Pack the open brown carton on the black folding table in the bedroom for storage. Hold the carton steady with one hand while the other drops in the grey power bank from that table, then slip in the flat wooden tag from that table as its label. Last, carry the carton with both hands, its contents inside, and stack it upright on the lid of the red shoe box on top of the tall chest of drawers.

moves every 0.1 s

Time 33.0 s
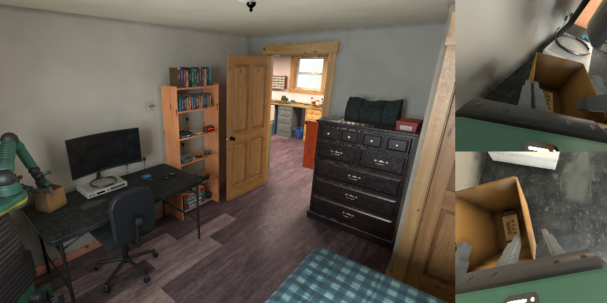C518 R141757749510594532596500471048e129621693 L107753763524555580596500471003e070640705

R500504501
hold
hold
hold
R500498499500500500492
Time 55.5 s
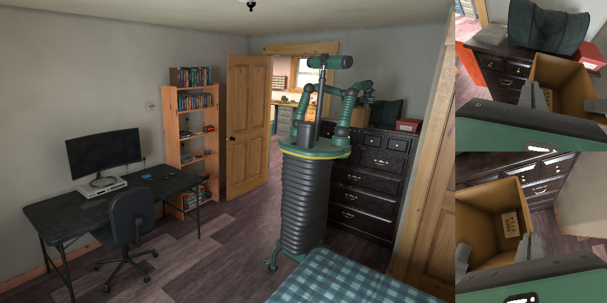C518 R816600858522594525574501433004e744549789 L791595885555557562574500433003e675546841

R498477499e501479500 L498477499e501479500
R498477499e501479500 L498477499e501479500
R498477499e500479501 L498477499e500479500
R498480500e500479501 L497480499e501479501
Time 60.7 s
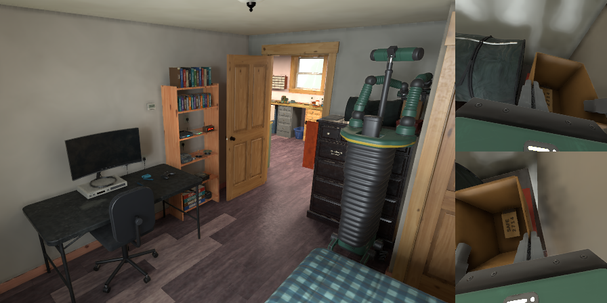C518 R958586887522594526575501434004e888535817 L933582913554556562575501434003e819532869

hold
hold
hold
hold
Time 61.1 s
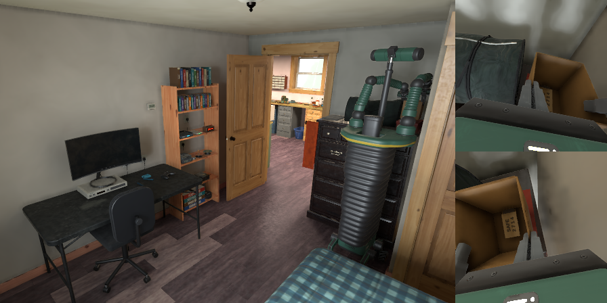C518 R960587888521594525575501434004e888535817 L934583915554557562575501434003e819532869

R497497499 L497497499
R499499502500501499500 L500498502500501500500
R501500504 L502500505
R502501505500501500500 L502500505500501500500
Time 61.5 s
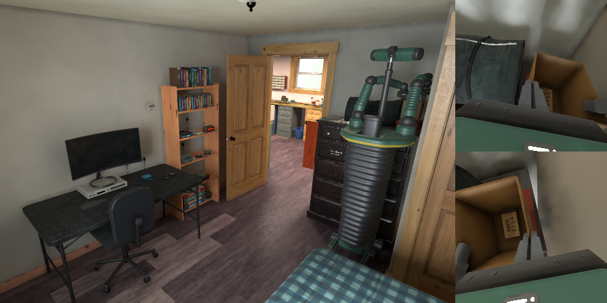C518 R959587888522594525574501433004e888535818 L934582915555557562574501433003e819532869

R501501504500501499500 L502501505500501500500
R500501502500502499500 L501500503
R498501501 L499501502500501499500
R498501500 L499501501500501499500
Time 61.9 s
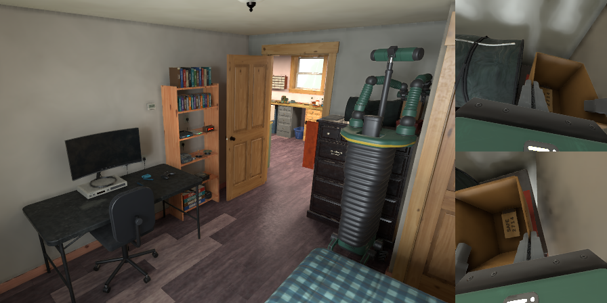C518 R961589890522594525573501432004e889536819 L936584917556557561573501432003e820532870

R498502501500501499500 L499502501500501500500
R499503501 L499503502500501500500
R499504501500501499500 L500503502500501500500
R499504501 L500504502
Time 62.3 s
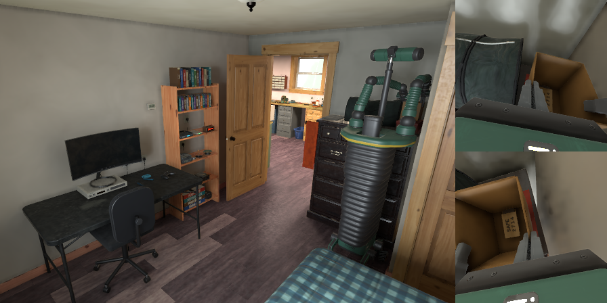C518 R961590890522594524572501431004e889536820 L936585918557557560572501431003e821532871

R498504500501501499500 L499503501500501500500
R497504500 L498503500
R497503499 L497503499
R497503499500500499500 L497503499
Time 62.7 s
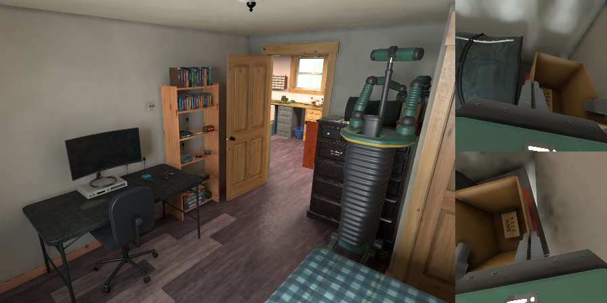C518 R961593891523594525571501430004e889536819 L937588919557557559571501430003e821532871

R498503499 L498503499
R499503500 L498503500
R499503500 L498504500
R499498500 L498498500500500500500
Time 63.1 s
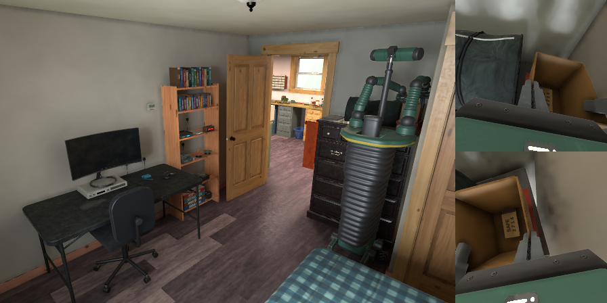C518 R960594891524594525571501430004e888535819 L936590918558556559571501430004e821532871

R499497500
R500498500
hold
hold
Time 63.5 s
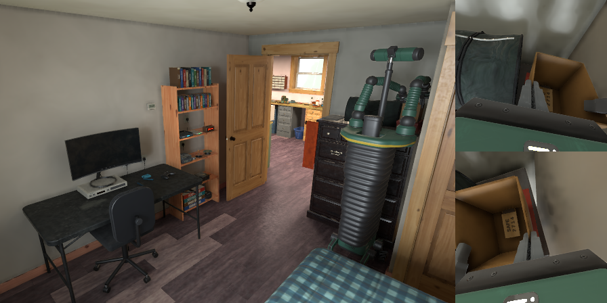C518 R961594891523594525571501430004e888536819 L937589919557556559571501430003e821532871

hold
hold
hold
hold
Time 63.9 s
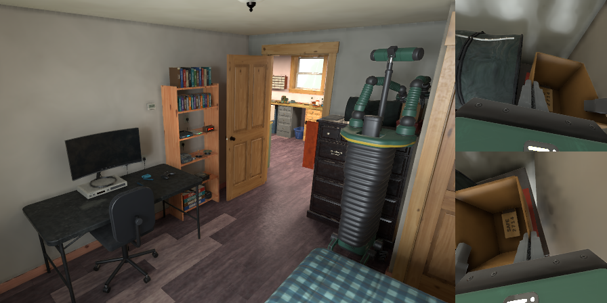C518 R961594891523594525571501430004e888536819 L937589919557556559571501430003e821532871

hold
hold
R498499499500500500520 L498498499500500500520
hold
L498499499
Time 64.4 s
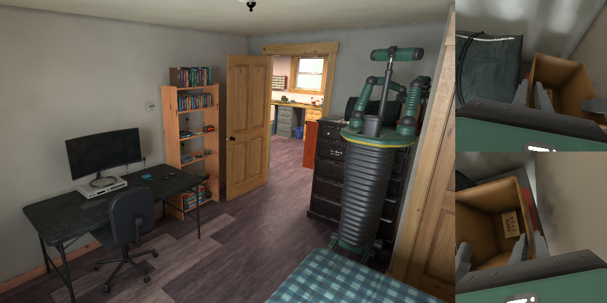C518 R961594891523594525571501430023e889536819 L937589919557556559571501430023e821532871

hold
R497494499 L497495499
R495485497 L495486497
R492476493 L492476493
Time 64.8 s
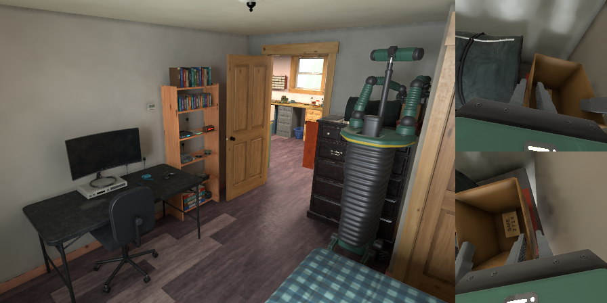C518 R960592890523594525571501430024e888535819 L936587918557557559571501430023e820532870

R488471489 L488471489
R482471485 L483471484
R477475480 L477475479
R475482477499500501530 L475482478500500500530
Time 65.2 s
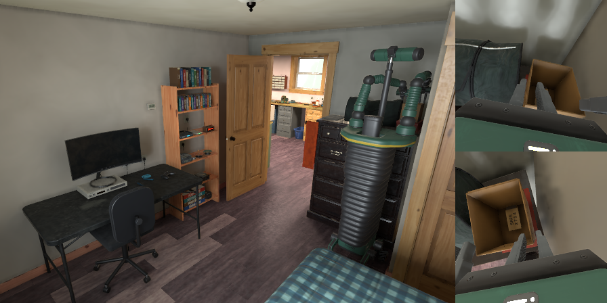C518 R954581884523594525571501430024e884533813 L930576912558556559571501430023e813530868

R477488478499500501500 L477488479
R482493484 L483492484
R490496492 L490496491
R496498497 L496499497
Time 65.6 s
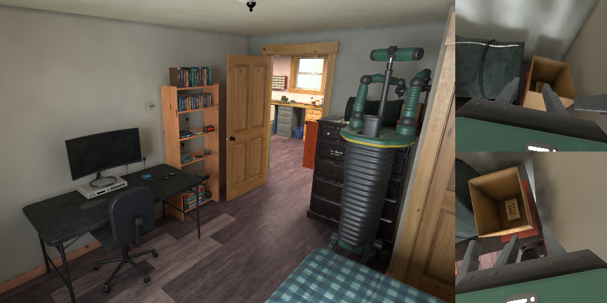C518 R947578877523594525571501430054e879531806 L923573905558556559571501430053e806530865

hold
hold
hold
hold
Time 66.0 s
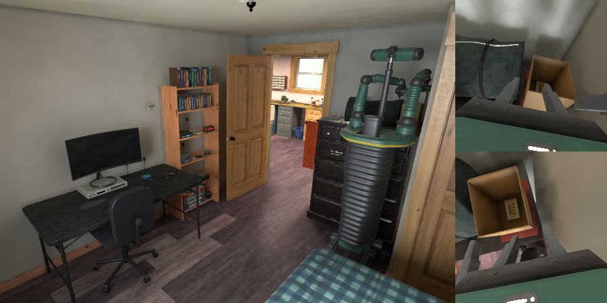C518 R948578877522594524571501430054e879531806 L924573905557557559571501430053e806530865

hold
hold
R497498500 L498498499
R497499500 L498498499
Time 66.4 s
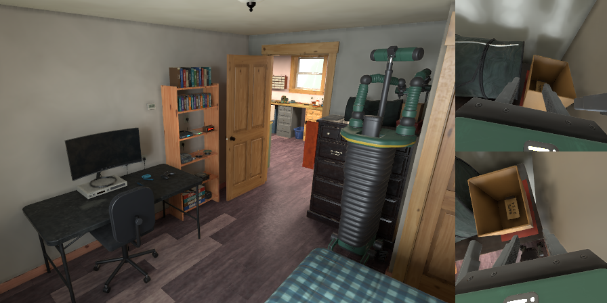C518 R947578877522594524571501430054e879531806 L923573905557557559571501430053e806530865

hold
hold
hold
hold
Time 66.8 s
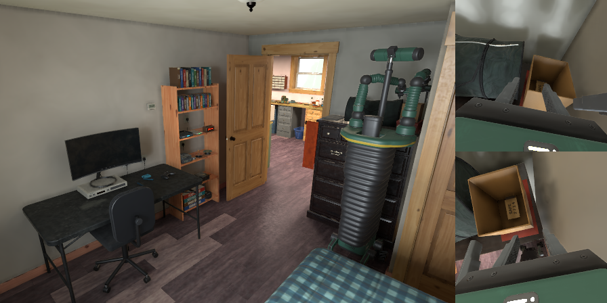C518 R947578877522594524571501430054e879531805 L923573905557557559571501430053e806530865

R498498499
hold
L498499500
hold
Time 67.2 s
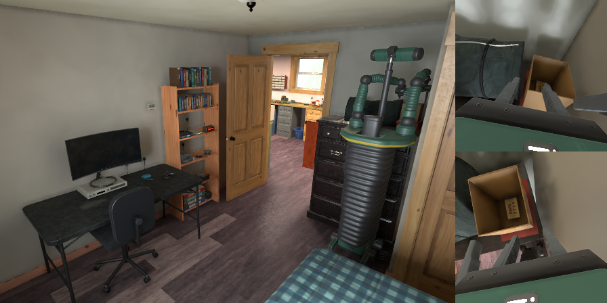C518 R947578877522594524571501430054e879531805 L923573905557557559571501430053e806530865

done
